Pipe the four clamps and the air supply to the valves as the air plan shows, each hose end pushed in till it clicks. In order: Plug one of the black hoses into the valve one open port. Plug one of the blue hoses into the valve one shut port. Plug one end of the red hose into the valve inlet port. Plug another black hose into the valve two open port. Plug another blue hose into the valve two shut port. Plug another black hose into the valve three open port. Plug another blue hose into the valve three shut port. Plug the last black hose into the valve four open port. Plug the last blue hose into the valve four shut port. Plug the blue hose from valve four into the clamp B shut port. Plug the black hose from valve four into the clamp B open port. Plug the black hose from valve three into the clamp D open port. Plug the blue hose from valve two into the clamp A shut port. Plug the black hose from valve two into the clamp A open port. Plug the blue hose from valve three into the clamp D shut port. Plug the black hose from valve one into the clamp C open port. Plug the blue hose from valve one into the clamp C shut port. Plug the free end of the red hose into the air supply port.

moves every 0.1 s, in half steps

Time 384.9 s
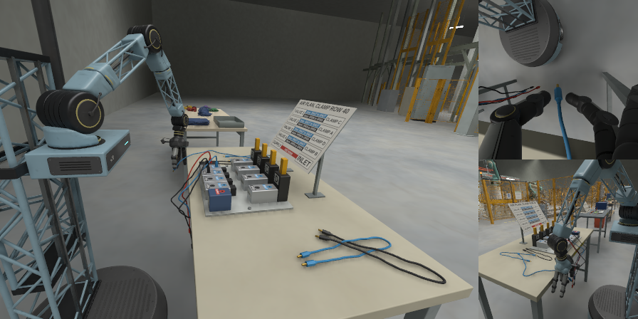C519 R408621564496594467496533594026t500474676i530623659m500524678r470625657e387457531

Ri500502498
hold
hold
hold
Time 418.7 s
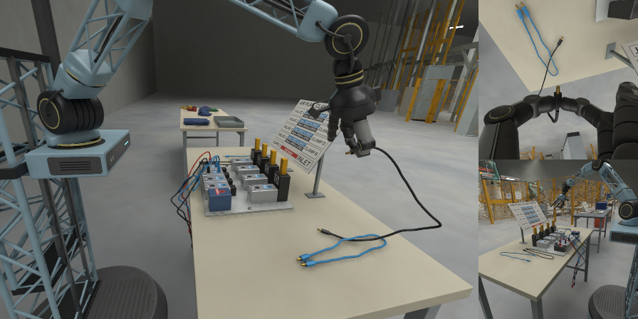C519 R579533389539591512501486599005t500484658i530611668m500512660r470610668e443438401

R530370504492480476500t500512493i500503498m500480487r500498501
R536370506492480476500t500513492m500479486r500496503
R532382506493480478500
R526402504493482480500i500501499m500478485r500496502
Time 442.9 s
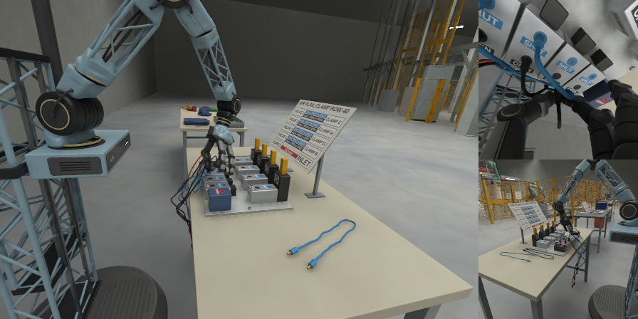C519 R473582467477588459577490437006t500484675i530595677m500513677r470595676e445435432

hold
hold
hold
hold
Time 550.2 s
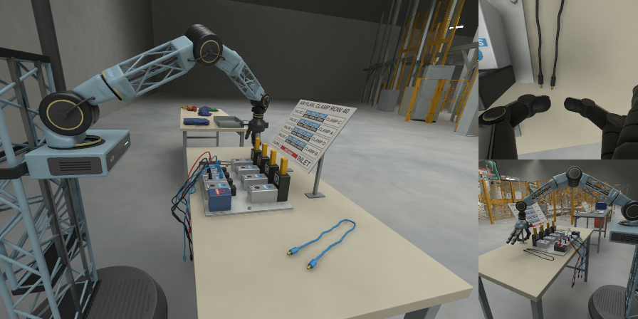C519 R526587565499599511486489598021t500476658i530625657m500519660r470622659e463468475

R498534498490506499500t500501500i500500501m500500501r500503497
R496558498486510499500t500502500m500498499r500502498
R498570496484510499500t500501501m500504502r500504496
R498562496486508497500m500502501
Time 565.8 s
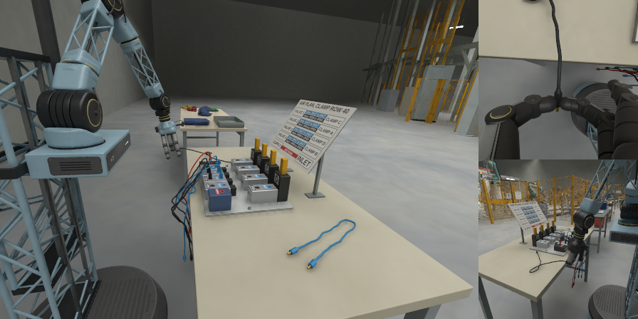C519 R407594563520598508525502403004t500485658i530595676m500512660r470595677e357430508

R557400514504498504500
R569398520
R578400523502500500500
R578400525504500496500
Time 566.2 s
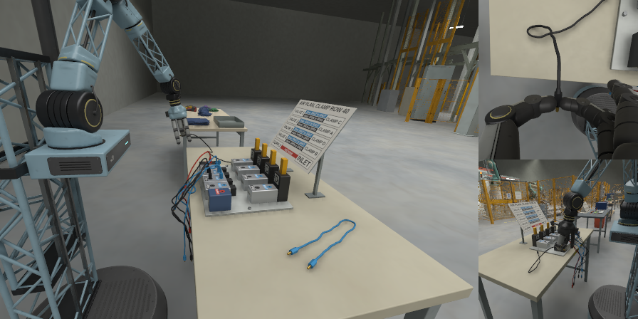C519 R422572567519598510526505404004t500485658i530595676m500512660r470595677e364421495

R580400527504500496500
R580400529504500494500
R580402533503500492500
R578402535503500492500
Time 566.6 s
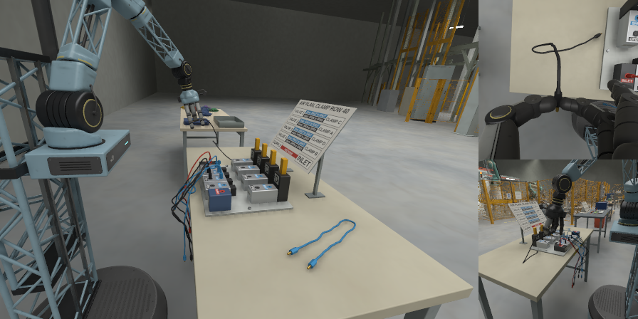C519 R439550573524596513527507404004t500485658i530595676m500512660r470595677e368417487

R580402535503500492500
R582402535503500490500
R580402535503500488500
R578402535503500488500
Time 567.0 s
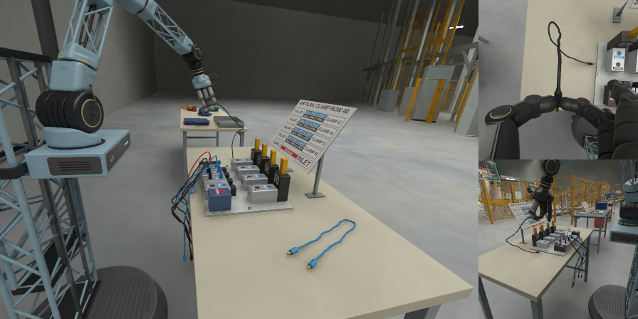C519 R457529581530594515527507404004t500485658i530595676m500512660r470595677e371417486

R578404535503500488500
R580406535503500488500
R579410537503500488500
R577412537503502486500
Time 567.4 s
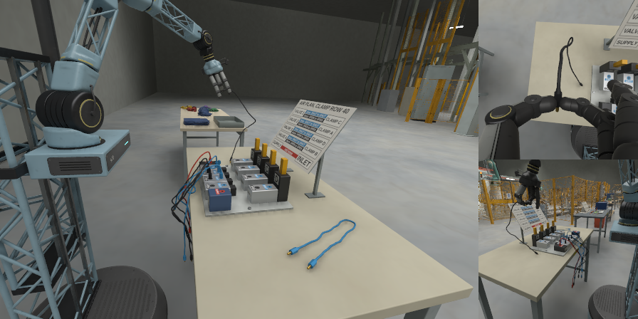C519 R474508589538591516528506404004t500485658i530595676m500512660r470595677e375419490

R575420537503502486500
R573426537503500486500
R571432538501500488500
R568436536503502488500
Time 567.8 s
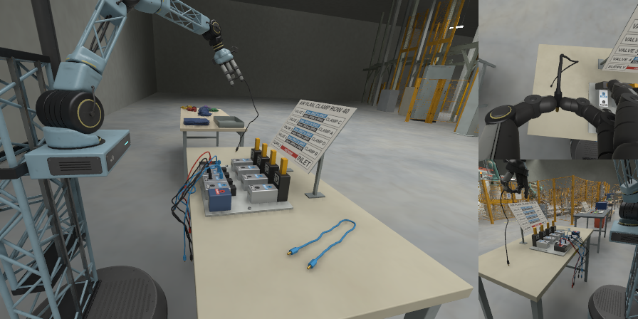C519 R489492597546587517527504404004t500485658i530595676m500512660r470595677e381424497

R569440538503500488500
R569442538503500486500
R566446536503502486500
R564450536503502488500
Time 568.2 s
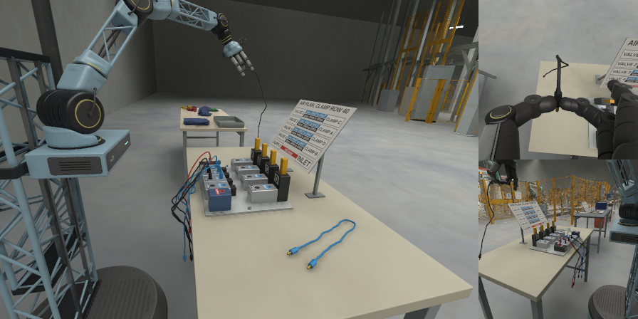C519 R504480605553583517527503404004t500485658i530595676m500512660r470595677e389432506

R562454532503500488500
R564462528501500488500
R560468524501502490500
R556476522501502490500
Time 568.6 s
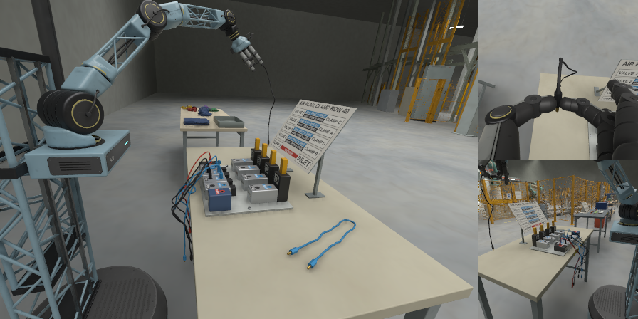C519 R517472611559579517526502403004t500485658i530595676m500512660r470595677e401442513

R549484517501502492500
R541488511500502494500
R535492510
R529496508
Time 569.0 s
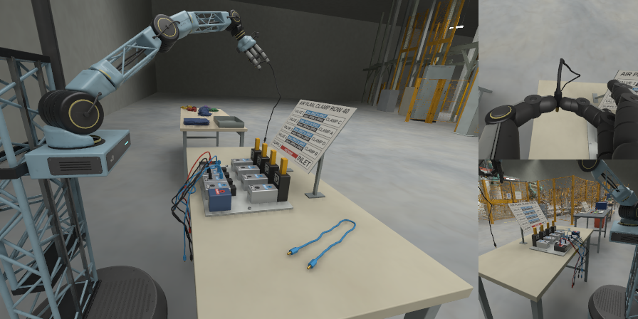C519 R525470613561577516525500403004t500485658i530595676m500512660r470595677e412453518

R520496505502500498500
R514496501
hold
hold
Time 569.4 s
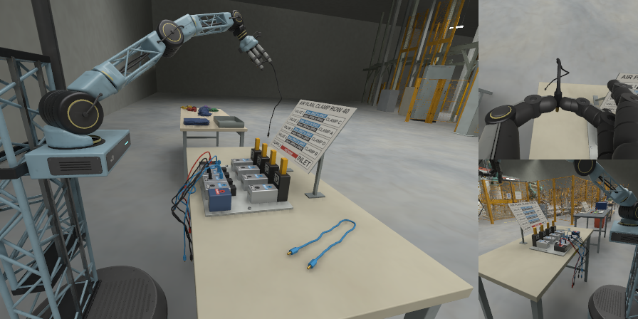C519 R528469614562577516525501403004t500485658i530595676m500512660r470595677e416458519

hold
hold
hold
hold
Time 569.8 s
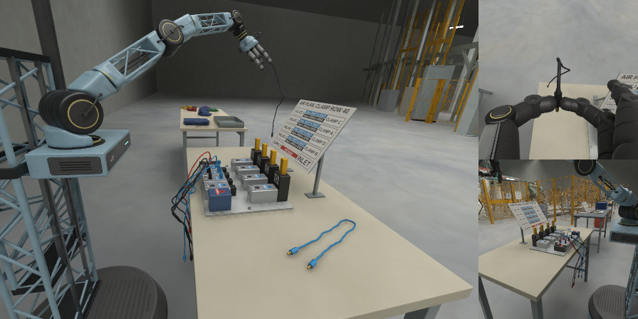C519 R528469614562577516525501403004t500485658i530595676m500512660r470595677e416457519

hold
hold
hold
hold
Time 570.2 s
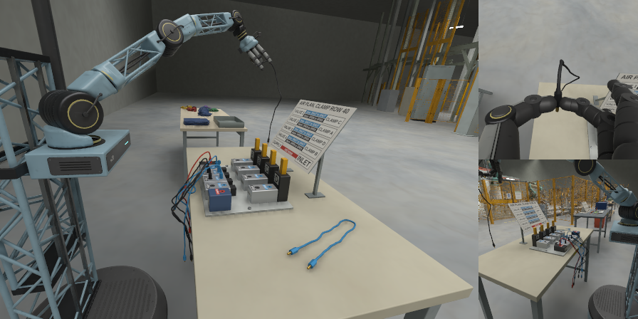C519 R528469614562577516525501403004t500485658i530595676m500512660r470595677e416457519

hold
hold
hold
hold
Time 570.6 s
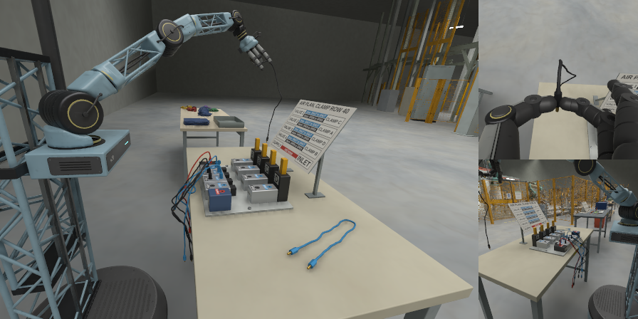C519 R528469614562577516525501403004t500485658i530595676m500512660r470595677e416457519

hold
hold
hold
hold
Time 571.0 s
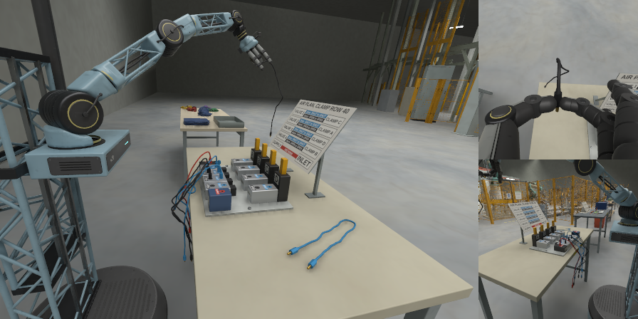C519 R528469614562577516525501403004t500485658i530595676m500512660r470595677e416457519

hold
hold
hold
hold
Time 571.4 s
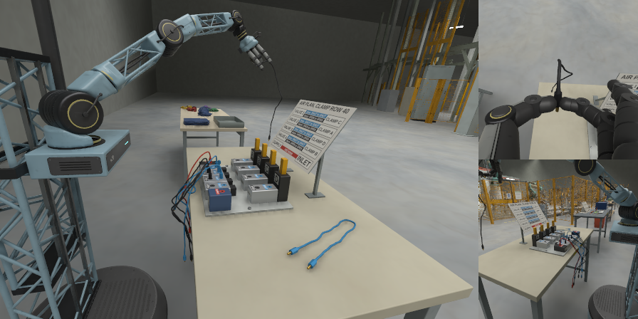C519 R528469614562577516525501403004t500485658i530595676m500512660r470595677e416457519

hold
hold
hold
hold
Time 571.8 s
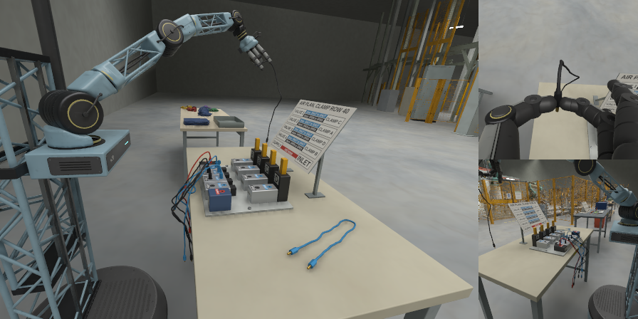C519 R528469614562577516525501403004t500485658i530595676m500512660r470595677e416457519

hold
hold
hold
hold
